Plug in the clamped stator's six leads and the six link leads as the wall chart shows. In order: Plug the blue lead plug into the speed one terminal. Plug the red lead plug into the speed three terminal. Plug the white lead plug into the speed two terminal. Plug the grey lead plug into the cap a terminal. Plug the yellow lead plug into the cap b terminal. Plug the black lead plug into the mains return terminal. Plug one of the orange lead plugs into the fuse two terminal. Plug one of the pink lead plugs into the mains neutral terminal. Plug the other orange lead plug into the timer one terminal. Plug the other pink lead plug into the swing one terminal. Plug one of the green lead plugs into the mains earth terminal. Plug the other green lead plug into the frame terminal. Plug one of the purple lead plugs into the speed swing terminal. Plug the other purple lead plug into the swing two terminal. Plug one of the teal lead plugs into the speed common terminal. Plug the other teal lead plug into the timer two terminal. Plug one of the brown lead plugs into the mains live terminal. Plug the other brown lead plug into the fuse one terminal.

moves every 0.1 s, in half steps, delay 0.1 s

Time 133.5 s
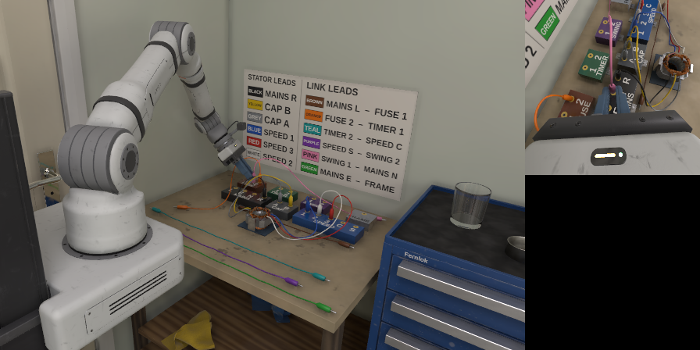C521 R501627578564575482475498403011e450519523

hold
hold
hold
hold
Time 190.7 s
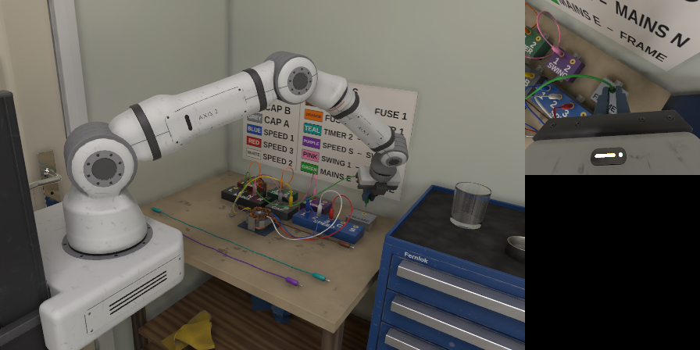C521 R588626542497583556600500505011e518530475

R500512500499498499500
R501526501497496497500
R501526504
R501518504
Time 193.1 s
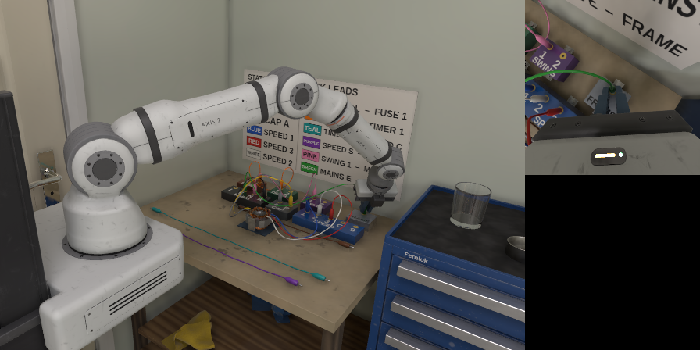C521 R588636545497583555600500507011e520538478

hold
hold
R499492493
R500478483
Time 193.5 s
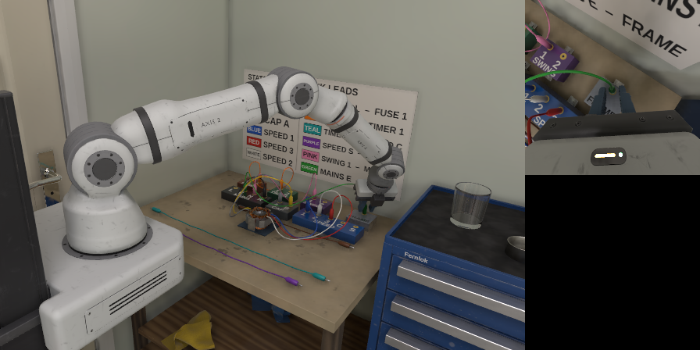C521 R588636545497583555600500507023e520538478

R503456469
R503440455
R502434453499502501500
R499440465496506507500
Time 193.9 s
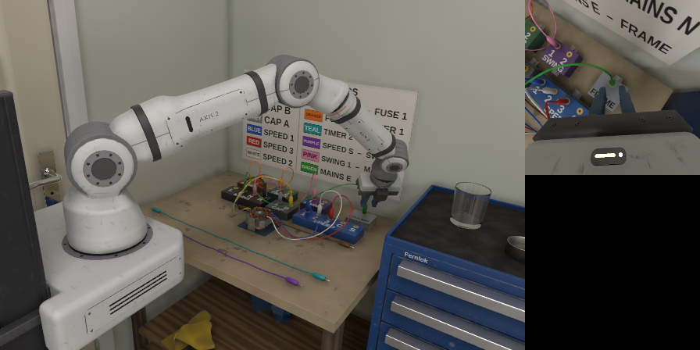C521 R589629540497583555600499507023e519530474

R486448472493512513500
R466452472489520520500
R445456470486524523500
R431466473486526523500
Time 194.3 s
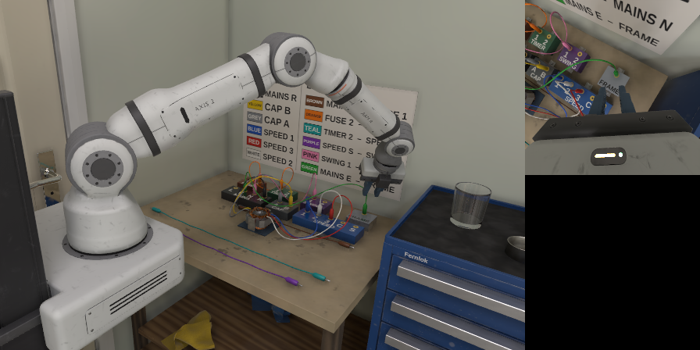C521 R585616531494586551600508497023e515519470

R424480477487526524500
R421486480486526525500
R419490481486524525500
R418492483486524525500
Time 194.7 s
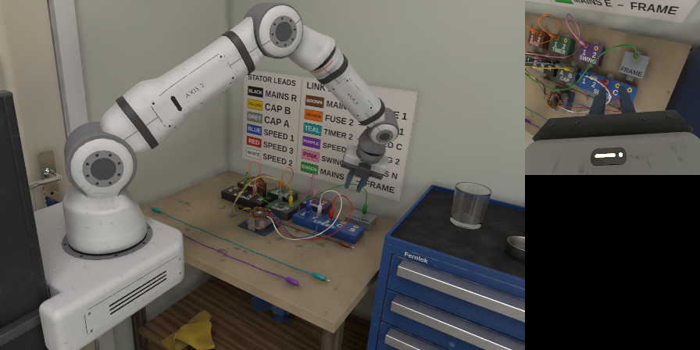C521 R570611526488589544594524477023e508506469

R418494483486526525500
R417494484484526524500
R417496484486526523500
R418496486487526524500
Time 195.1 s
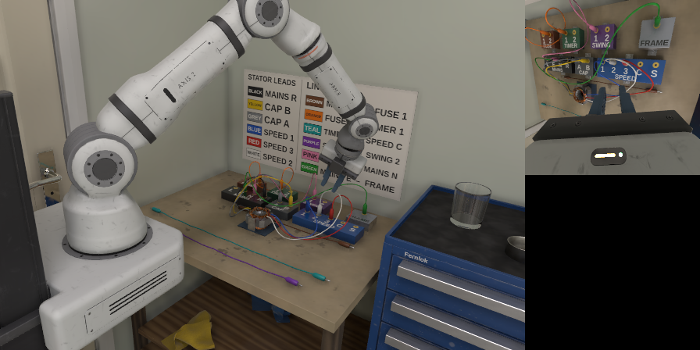C521 R552609523480590538582537456023e501497469

R418496486486526525500
R418498486486524525500
R417498487486524525500
R418498486487526524500
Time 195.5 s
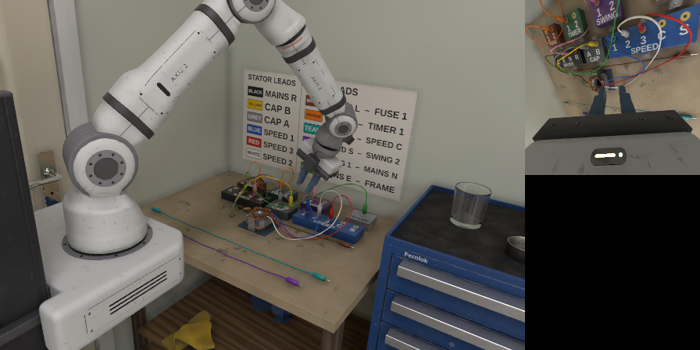C521 R535609520471590534565544438023e494491468

R418500486487526524500
R417500487487526524500
R417500487486526525500
R419500487486526525500
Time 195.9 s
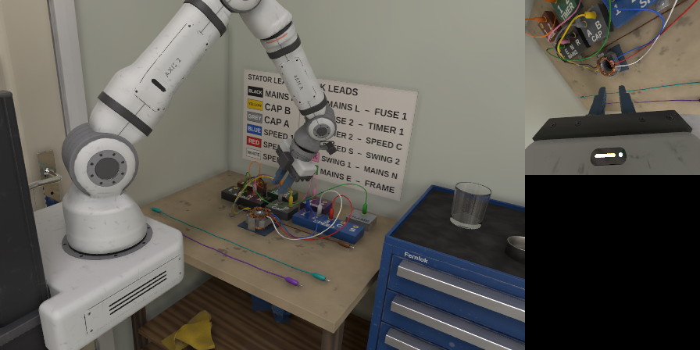C521 R517609517462587532543547423023e489487468

R418502488486524525500
R418502488487524524500
R418504488487526524500
R418506488487526524500
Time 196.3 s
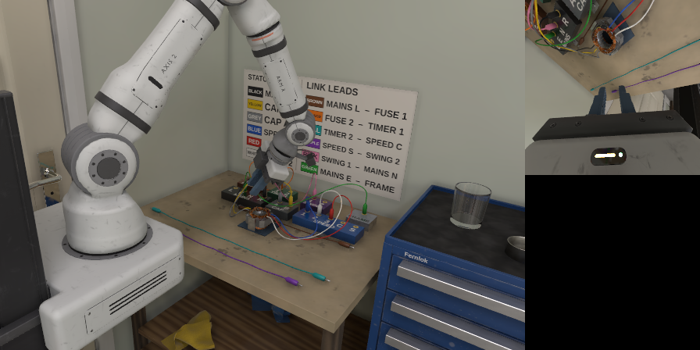C521 R501610515453583532521545413023e485484468

R419508490486526525500
R419510490486526525500
R421514491487526524500
R421520491486526523500
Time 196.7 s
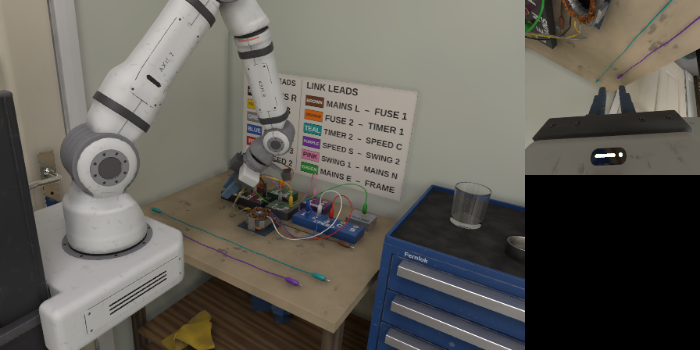C521 R482612512444576534493536407023e483483470

R425528495484526524500
R431538498487524524500
R443550500487526524500
R459560501487526524500
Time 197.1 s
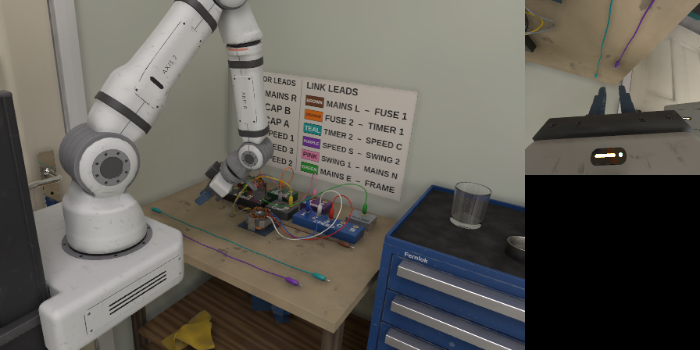C521 R466618511439569538470524408023e484487476

R472560503487526524500
R483552506487526524500
R490538507489522520500
R496524504491516514500
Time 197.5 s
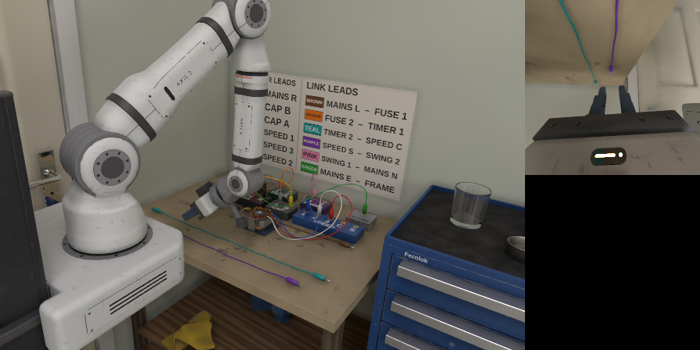C521 R459630512435562544449508414023e494501484

R497512503494510508500
hold
R500500500
hold
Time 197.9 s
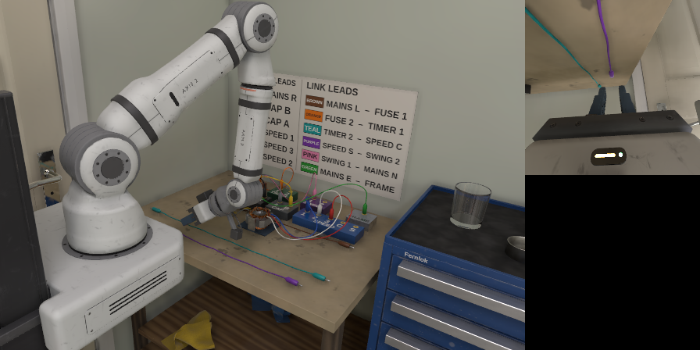C521 R458633513434559547442500418023e497506486

hold
R484506510501500501500
R469512523
R457524531
R455534534
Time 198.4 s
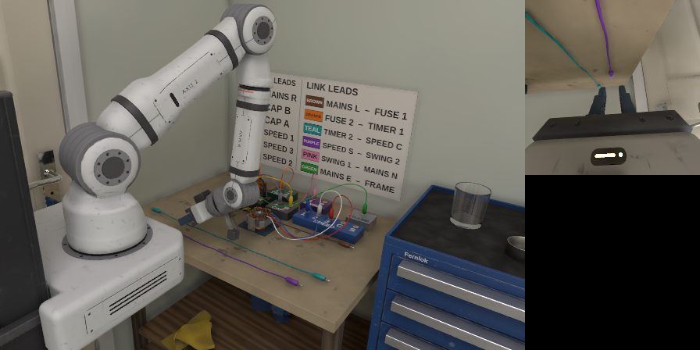C521 R456634514434558547442500418023e496508490

R463538525
R477538517500502500500
R490530507
R496520501
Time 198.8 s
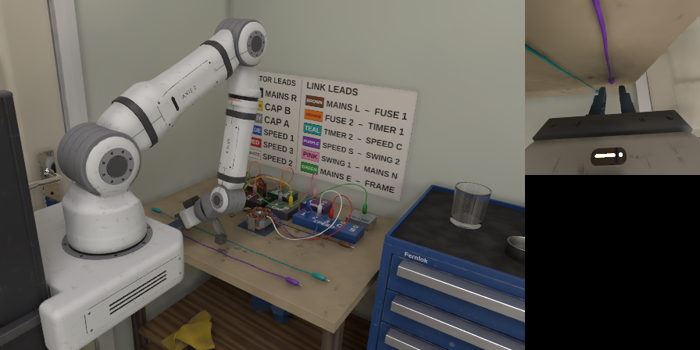C521 R448642521434558547442500418023e492516500

R500508500
hold
hold
R500500500500500500477
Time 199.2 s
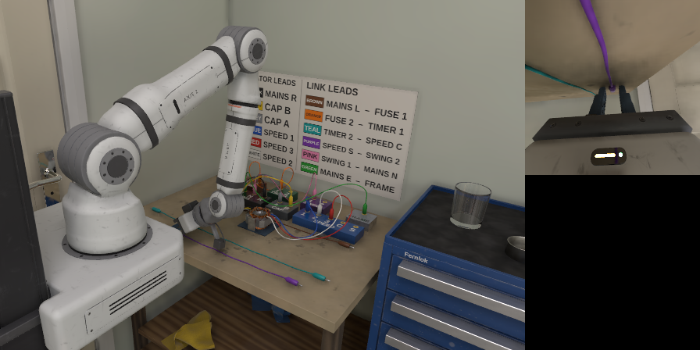C521 R447645521434558547442500419023e493519502

hold
hold
hold
hold
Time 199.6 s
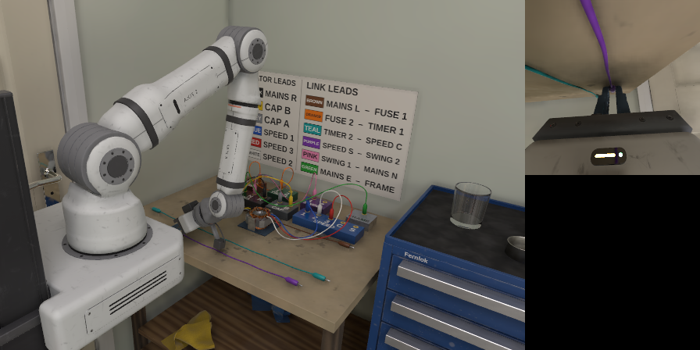C521 R447645521434558547442500419011e493519502

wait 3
R501488499
R501474499
R507450499497502497500
R514430500493502493500
